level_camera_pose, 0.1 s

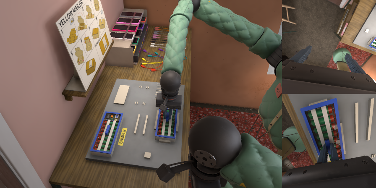R 111 807 744, 0 100 0, -99 0 17, 11. L 121 540 245, 0 100 0, 4 0 100, 110. Camera 865, -1 67 74, 100 2 0
R528702436500600500401500517011 L530635311500600500504500600110

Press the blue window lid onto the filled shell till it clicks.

R528702436500600500401500517035
